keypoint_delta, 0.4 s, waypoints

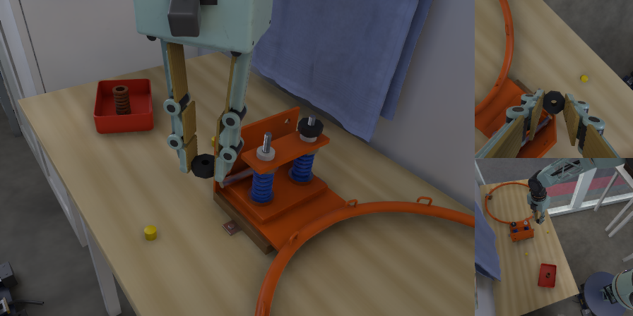R -24 311 397, 0 100 0, -95 0 31, 34. Camera 465, 3 62 78, 100 -5 0

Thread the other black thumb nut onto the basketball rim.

R540450520494500533506500467
